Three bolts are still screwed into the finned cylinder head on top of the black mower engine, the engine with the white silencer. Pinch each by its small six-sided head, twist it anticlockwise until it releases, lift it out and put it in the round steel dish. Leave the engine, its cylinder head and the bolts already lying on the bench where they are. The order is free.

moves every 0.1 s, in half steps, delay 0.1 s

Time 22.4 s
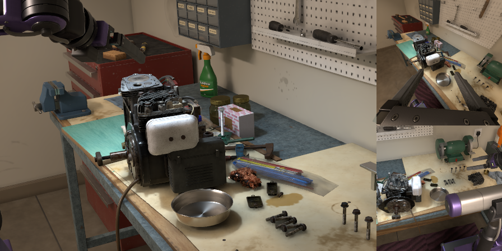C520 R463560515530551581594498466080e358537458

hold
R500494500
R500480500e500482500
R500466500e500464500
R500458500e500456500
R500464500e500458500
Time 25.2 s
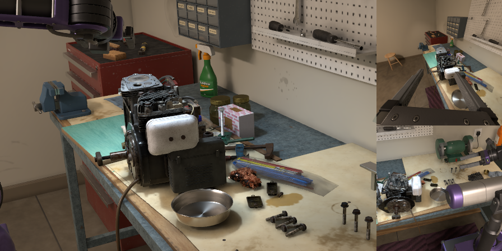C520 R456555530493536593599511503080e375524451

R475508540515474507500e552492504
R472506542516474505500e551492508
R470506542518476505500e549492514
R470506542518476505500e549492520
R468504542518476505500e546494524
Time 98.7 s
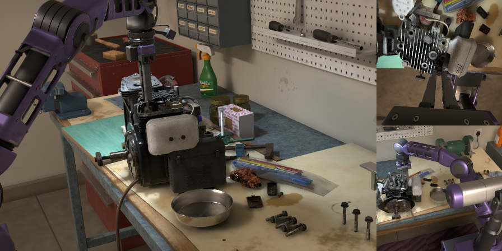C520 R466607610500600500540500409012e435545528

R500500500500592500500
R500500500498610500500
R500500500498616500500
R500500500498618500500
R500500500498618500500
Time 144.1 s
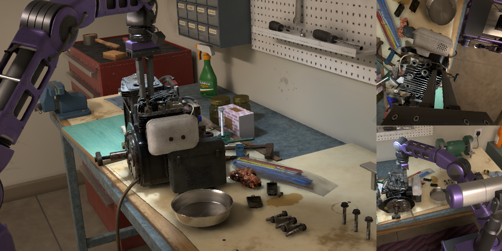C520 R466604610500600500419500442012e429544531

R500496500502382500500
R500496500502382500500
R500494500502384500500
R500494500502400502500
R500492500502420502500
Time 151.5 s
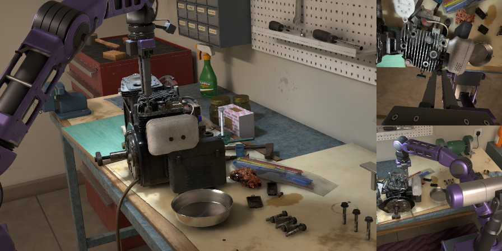C520 R466603610500600500540500408012e435546529

hold
hold
R500486500500506500500
R500474500500512500500
R500470500500516500500
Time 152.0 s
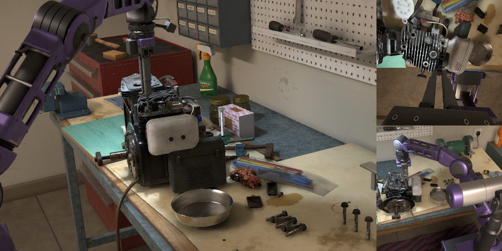C520 R466601610500600500538500407012e435546529

R500474500502522500500
R500476500504532498500
R498474500506544499500
R500472500508556499500
R502468498508564499500
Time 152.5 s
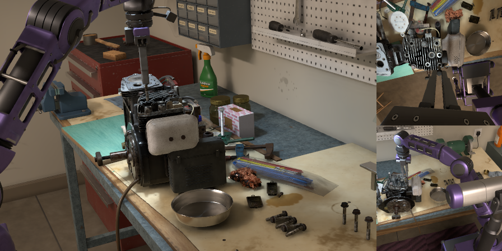C520 R466594610501600504508504400012e433544528

R505470492510568499500
R512476481512570501500
R528488452514570505500
R542500429515570507500
R549506416517570509500e470452423
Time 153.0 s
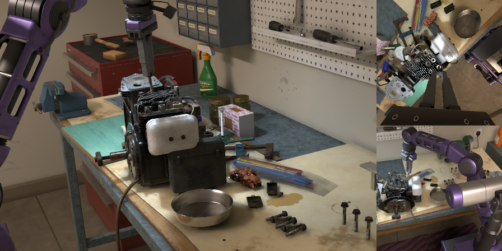C520 R470589603505599514447514417012e428535519

R549510414519568510500
R551510414517568509500
R551512416517568509500
R547518422517568507500
R542522427517568507500
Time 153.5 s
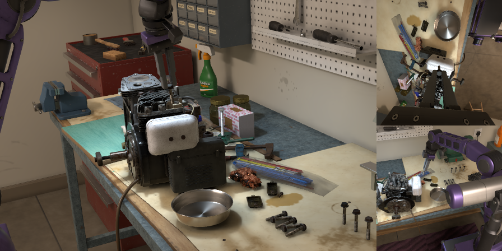C520 R484592580509596527407518469012e420525500

R537530439517566509500
R530542448515560509500
R526562456515544507500
R521580462516530503500
R514594475514522503500
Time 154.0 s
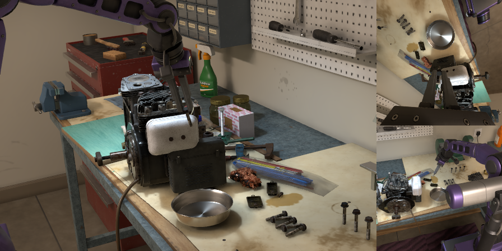C520 R492604565518592536403511522012e414521492

R505602488514520503500
R500606496514518503500
R500602498514518503500
R500596500512516503500
R500584500510514503500
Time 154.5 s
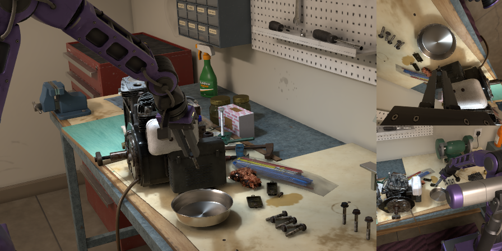C520 R494632563522587544408503540012e422524493

R498562498508512501500
R498540500506508500500
R500520500
R500506500
hold
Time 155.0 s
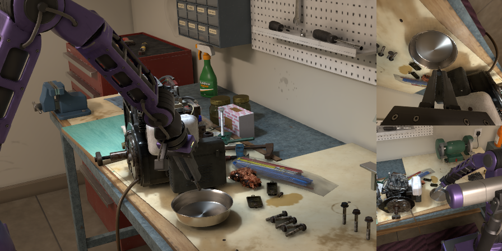C520 R494644563525585546412500547012e432528493

hold
R500514500
R498530500
R498542500
R498542498502500500500
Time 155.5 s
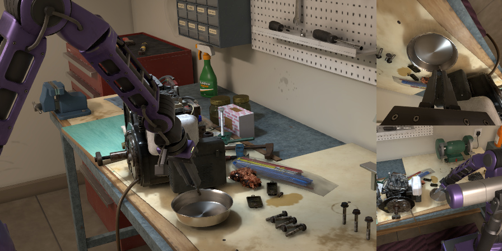C520 R494648563525585546412500547012e435529492

R495536494
R493524489504500498500
R491518487506500497500
R493518485506500497500
R493520485506500499500
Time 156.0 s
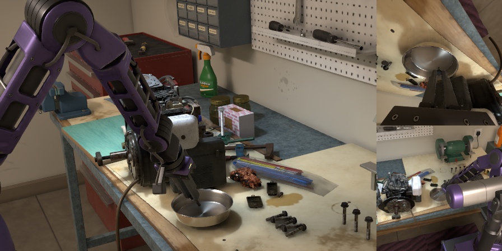C520 R492656560526583549412500547012e445535484

R493518487506500499500
R493518489506500497500e539538441
R495518492506500497500
R497520494506500499500
R496520496504500498500
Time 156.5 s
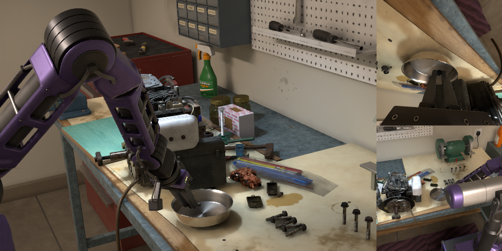C520 R491660557529579555412500547012e455544468

hold
hold
hold
R500504500500500502510
R500504500500500502509
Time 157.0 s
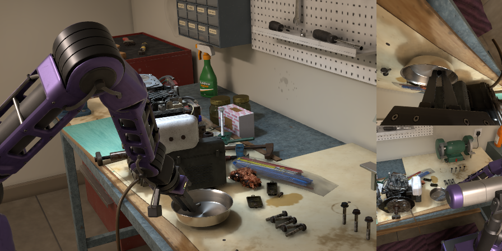C520 R490662557530577556412500547012e459548463

hold
hold
hold
hold
R498484496496500502500
R497466492492500503500
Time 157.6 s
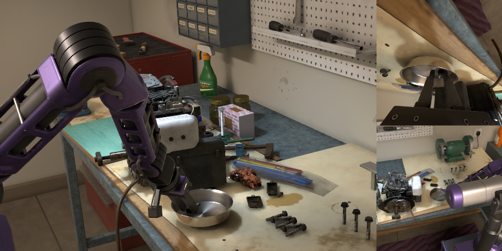C520 R490663557529578556412500547021e459549463

R493448489487500507500
R493436489485502509500
R495422494489514515500e363416607
R498412496494530520500e375442578
R500408496496542524500e394462547
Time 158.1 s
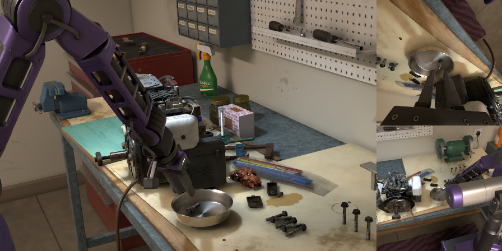C520 R489648555525585547414497551021e433528484

R500402498496548526500e416474525
R502396500496550528500e435482507
R502394500496552530500
R497398510495556532500
R492402527495562534500
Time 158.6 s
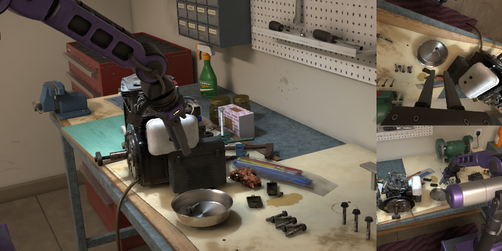C520 R489620554521591534445482582021e412520490

R484414547497564532500
R474434568500566526500
R467456586500564520500
R464478597501558516500
R464494601503554514500
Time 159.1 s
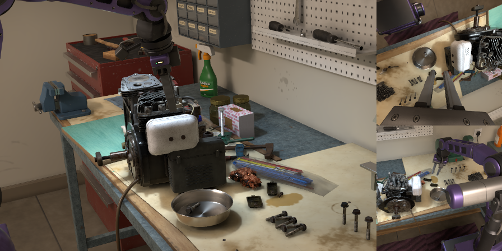C520 R484599568514596523505476597021e412522495

R461500603503552512500
R459502603501550512500
R461502603501550512500
R461502603503550512500
R461502603503550512500
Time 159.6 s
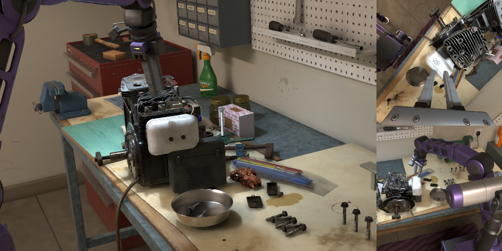C520 R473598596512598518552478583021e417528513

R461502603503550512500
R463502603503550512500
R464504595501550512500
R471512582501550512500
R479518558499548512500
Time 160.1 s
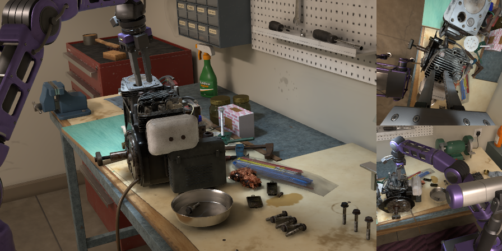C520 R463598623508599515586486550021e420544536

R489522533493548511500
R497524514491542509500
R500522506494532505500
R500510500496520504500
hold
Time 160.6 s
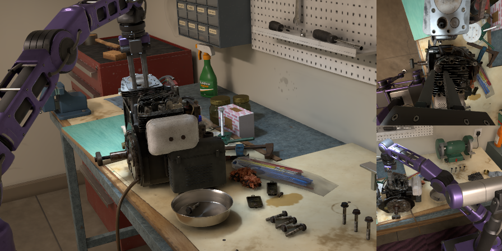C520 R460604632504600507599495513021e423561550

R502502500
hold
hold
hold
R500508500498502502494
R498514502
